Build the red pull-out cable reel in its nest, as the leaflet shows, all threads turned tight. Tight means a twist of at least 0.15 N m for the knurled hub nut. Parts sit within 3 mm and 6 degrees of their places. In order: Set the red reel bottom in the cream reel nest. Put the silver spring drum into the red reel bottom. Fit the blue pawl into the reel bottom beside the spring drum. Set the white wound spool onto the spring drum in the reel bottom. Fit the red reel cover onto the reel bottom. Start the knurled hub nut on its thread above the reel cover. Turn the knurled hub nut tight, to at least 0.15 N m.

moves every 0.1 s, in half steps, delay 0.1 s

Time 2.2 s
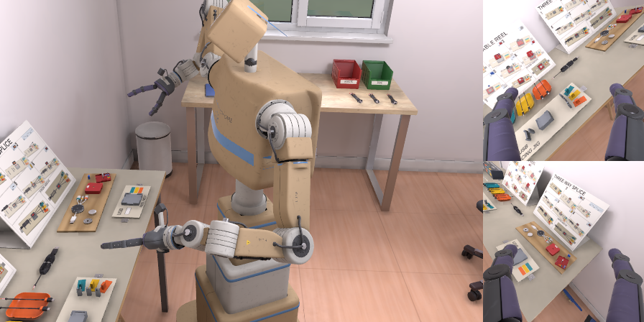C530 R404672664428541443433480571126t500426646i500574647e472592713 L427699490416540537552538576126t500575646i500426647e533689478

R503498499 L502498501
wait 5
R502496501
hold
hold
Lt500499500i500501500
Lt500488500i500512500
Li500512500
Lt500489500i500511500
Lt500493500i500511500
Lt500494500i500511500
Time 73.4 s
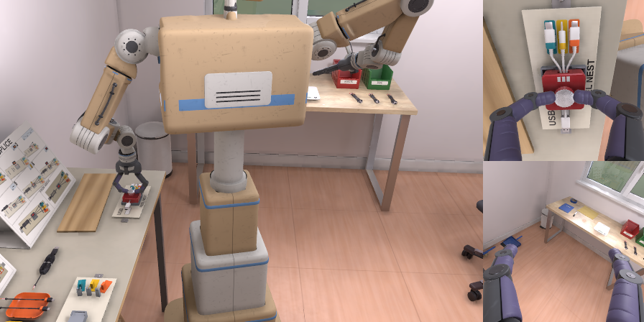C530 R584634673458541581582480553126t500426646i500574647e620555593 L399741610500600499600500498021t500520630i500483630e388655557

hold
hold
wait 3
L501498498500502500500
L501498498500518500500
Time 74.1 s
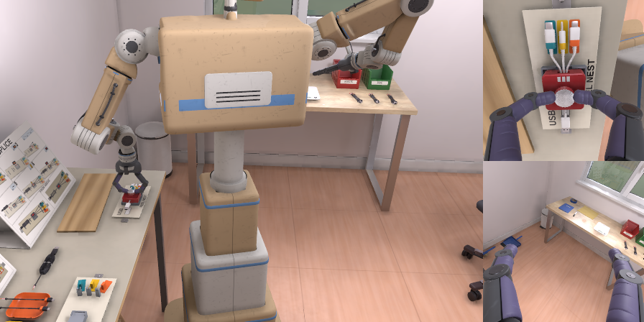C530 R584634673458540581582479553126t500426646i500574647e620555593 L399741610500600499600500498021t500520630i500483630e388655557

L501500498500540500500
L500500500500570500500
L500498500501594498500
L501498498501608498500i500512493
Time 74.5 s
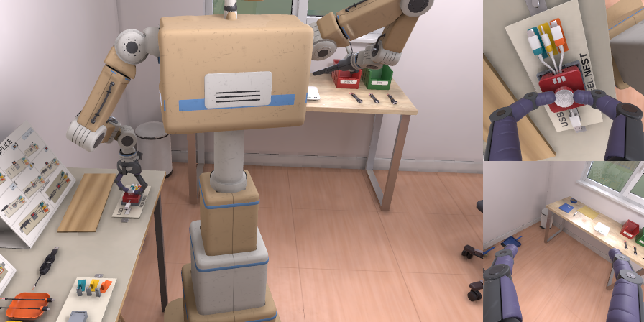C530 R584634673458540581582479553126t500426646i500574647e620555593 L400741610499600500593501462021t500520630i500483630e385654559

L501498498498608499500
L501500498498610499500
L501500498499610497500
L501500498501610498500
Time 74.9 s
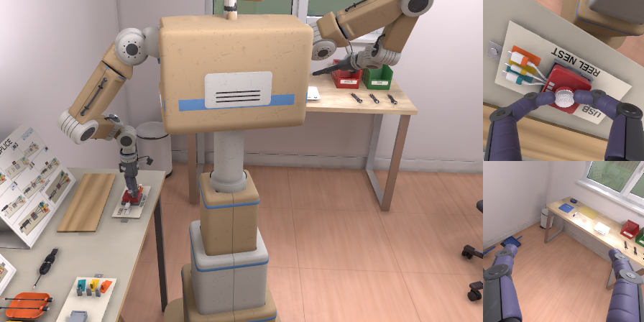C530 R584634673458540581582479553126t500426646i500574647e620555593 L400741610499600499539500408021t500520630i500483630e377649564

L499500497501612498500
L499502497500610500500
L499502497498608499500
L499502497498610499500
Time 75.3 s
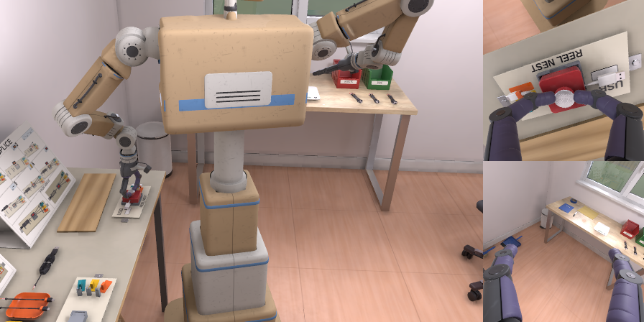C530 R584634673458540581582479553126t500426646i500574647e620555593 L400741610499600500462500407021t500520630i500483629e372646568

L499502497499612497500
L499500497501610498500
L499500497500612500500
L499502497500612500500
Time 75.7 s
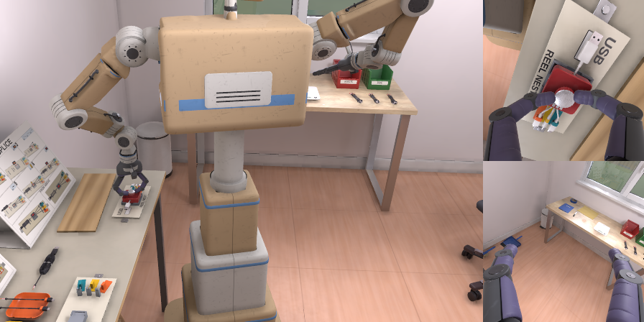C530 R584634673458540581582480553126t500426646i500574647e620555593 L400741609500600500407500463021t500520630i500483629e368642573

L499500497498608499500
L499500497498608499500
L498500499500610500500
L498500499501610498500
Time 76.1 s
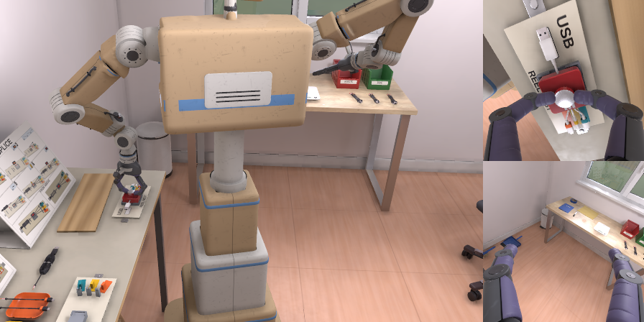C530 R584634673458540581582479553126t500426646i500574647e620555593 L400741609499600499408500539021t500520630i500483629e366640577

L498500499501612498500
L498498499500610500500
L498498499500612500500
L498498499498612499500
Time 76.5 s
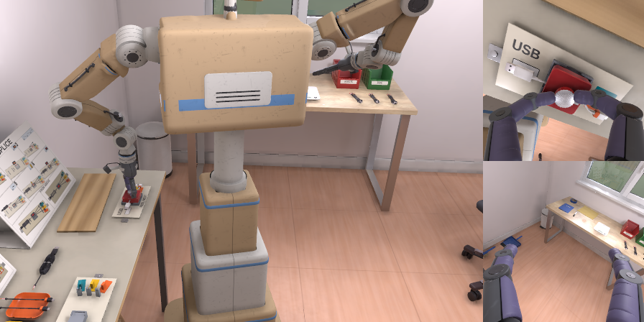C530 R584634673458541581582479553126t500426646i500574647e620555593 L399741609500600500464500593021t500520630i500483629e364637581

L498498499500610500500
L500498500500610500500
L500498500500608500500
L500498500500608500500
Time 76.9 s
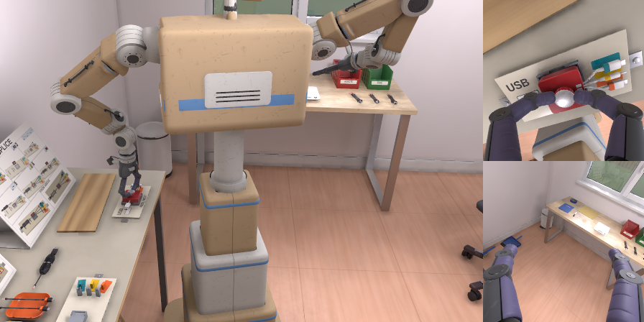C530 R584634673458541581582479553126t500426646i500574647e620555593 L399741609499600499542501591021t500520630i500483630e363635585

L500498500500610500500
L500496500498612499500
L500496500499610497500
L500498500501592498500
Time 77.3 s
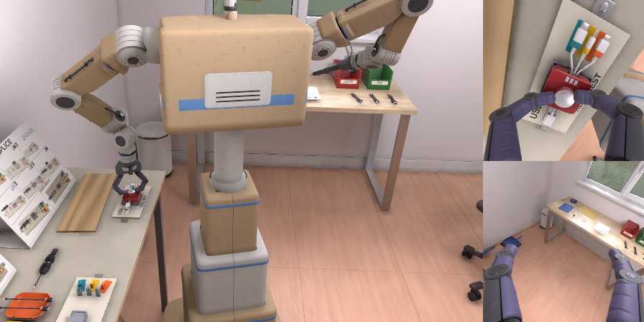C530 R584634673458541581582479553126t500426646i500574647e620555593 L399741610499600499594501535021t500520630i500483630e363633589

L501498498500570500500
L501498498500540500500
L501498498500518500500
L499498497
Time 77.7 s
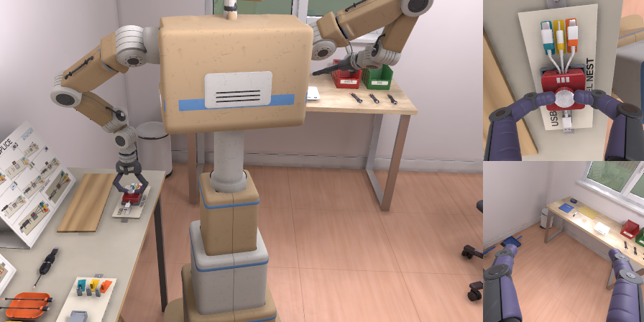C530 R584634673458541581582479553126t500426646i500574647e620555593 L399741610500600499600500492021t500520630i500483630e363632592

hold
Lt500493497i500510496
Lt500497499i500504499
L499498497500498500500t500501500i500499500
L499498497500482500500t500503500i500497500
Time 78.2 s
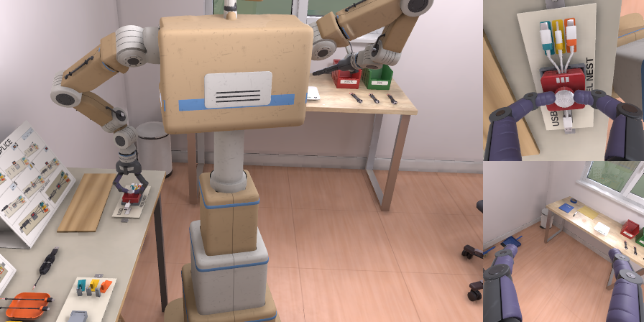C530 R584634673458541581582480553126t500426646i500574647e620555593 L399741610500600499600500491021t500520630i500482630e363632592

L499498497500460500500t500505500i500496499
L499498497500430500500
L501498498502406501500t500501500i500497500
L501498496502394501500
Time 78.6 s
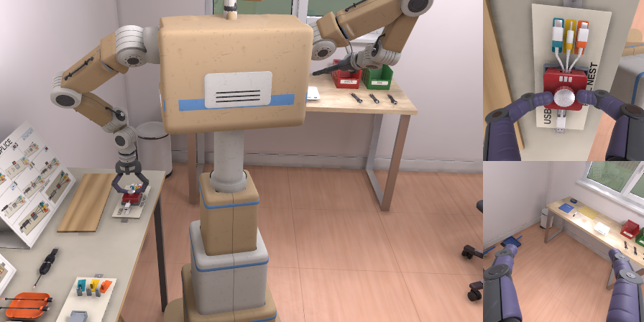C530 R584634673458541581582479553126t500426646i500574647e620555593 L399741610500600499598500519030t500525630i500479629e363633590

L501498496502392501500i500498501
L500498496500390500500
L499496497500392500500
L501496498499392502500
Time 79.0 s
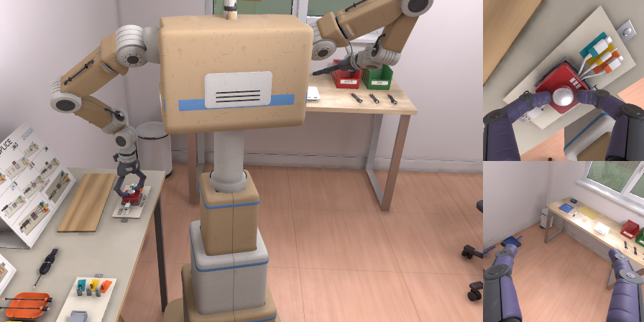C530 R584634673458541581582480553126t500426646i500574647e620555593 L400741609500600499557501582031t500525630i500477630e363635586

L501498498499392502500
L503498499502392501500
L501498498502390501500
L501498498502390501500
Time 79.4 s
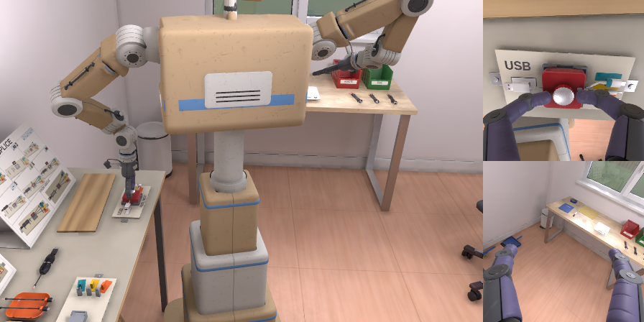C530 R584634673458541581582480553126t500426646i500574647e620555593 L400741609500600499483501599031t500525630i500476630e364637582

L500498500500390500500
L501498498500390500500
L500498500499390502500
L501498498499390502500
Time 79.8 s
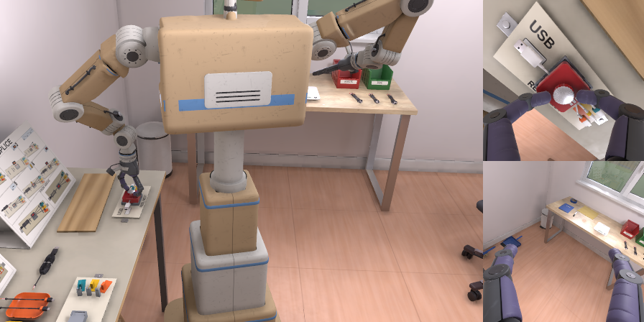C530 R584634673458541581582479553126t500426646i500574647e620555593 L400741610500600499418500558031t500525630i500476630e366639578

L500498500502392501500
L500498500502392501500
L500496500500392500500
L499498497500390500500
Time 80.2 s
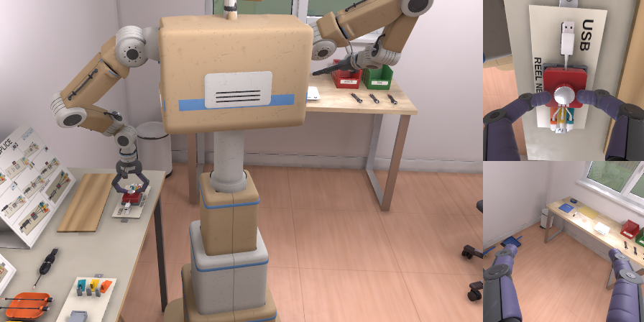C530 R584634673458541581582479553126t500426646i500574647e620555593 L400741610500600500402500483031t500525630i500476630e368642574

L498498499499392502500e510510485
L500498500502390501500
L500498500502392501500
L499498497500390500500
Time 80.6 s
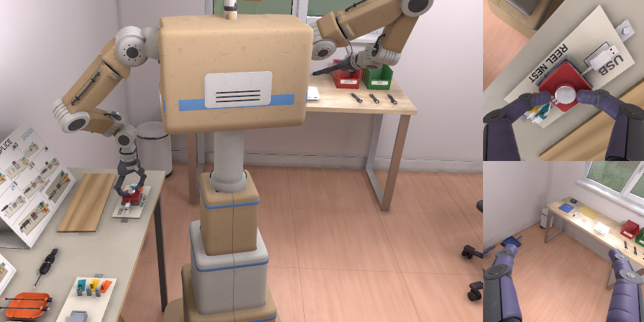C530 R584634673458541581582479553126t500426646i500574647e620555593 L400740610500600499442499418031t500525630i500476630e370644570

L499498497500392500500
L498496499499390502500
L498496499501392503500
L498498499502390501500
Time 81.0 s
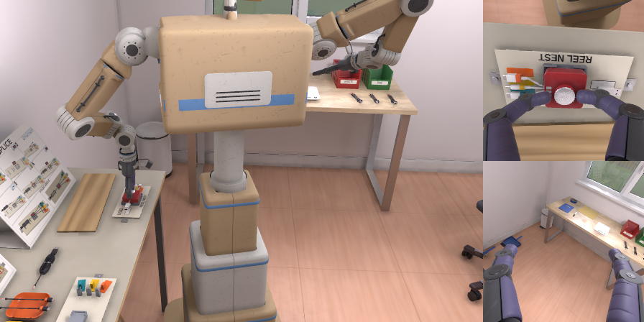C530 R584634673458540581582479553126t500426646i500574647e620555593 L400740610500600499517499401031t500525630i500476630e375648565

L499498497502388501500
L499498497499392502500
L499498497499392502500e537520478
L499498497502392501500
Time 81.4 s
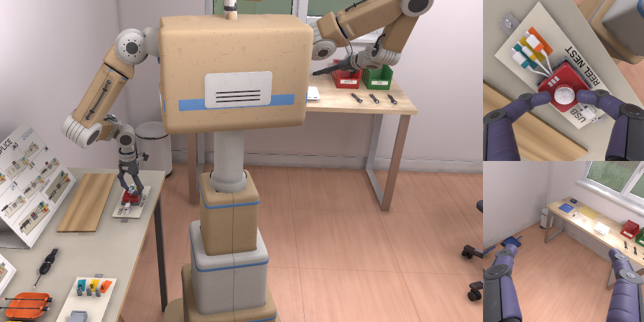C530 R584634673458540581582479553126t500426646i500574647e620555593 L400740610500600499582500443031t500525630i500476630e382652560

L500498500502394501500e570530469
L499498497500408500500e593534470
L500498496499430502500e590528477
L500498496499460502500
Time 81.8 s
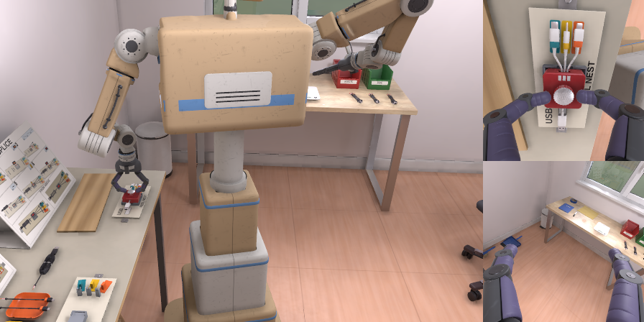C530 R584634673458541581582479553126t500426646i500574647e620555593 L399740610501600500599499513031t500524630i500476630e396658555

L501498498499486502500
hold
L497498501
Lt500496500i500503500
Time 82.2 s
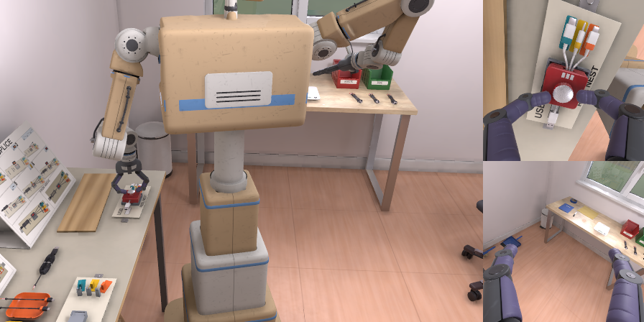C530 R584634673458540581582480553126t500426646i500574647e620555593 L400740609500600499595500531031t500524630i500476630e403660553

Lt500495500i500505500
Lt500495500
Lt500497500i500505500
L498498499502502501500t500503500i500505500
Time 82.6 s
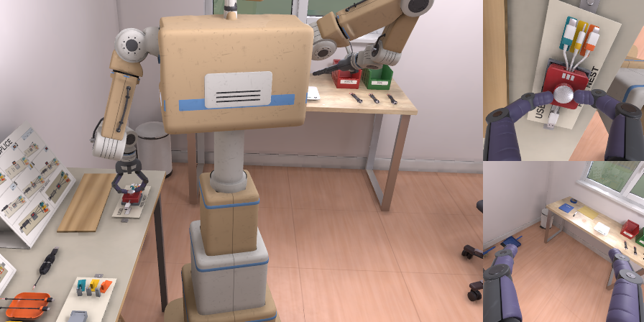C530 R584634673458540581582480553126t500426646i500574647e620555593 L400740609500600499595501531023t500520630i500480630e402659554

L498498499500520500500t500501499i500503499
L498498499500542500500t500499499i500504498
L500500500501572498500t500496499i500505498
L499500502501596498500t500496499
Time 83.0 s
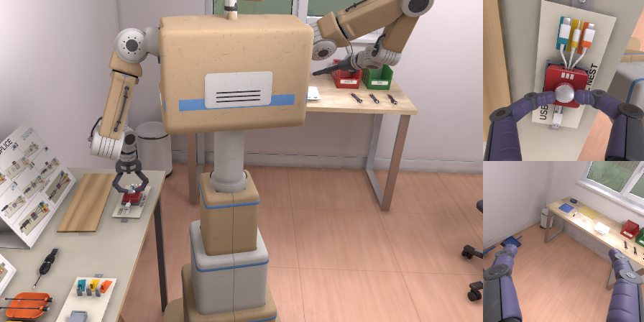C530 R584634673458540581582480553126t500426646i500574647e620555593 L399740609499600499599501516022t500521629i500483630e400659554

L500498500499612497500
L500498500498614499500
L500500500499614497500i500505498
L500500500499612497500
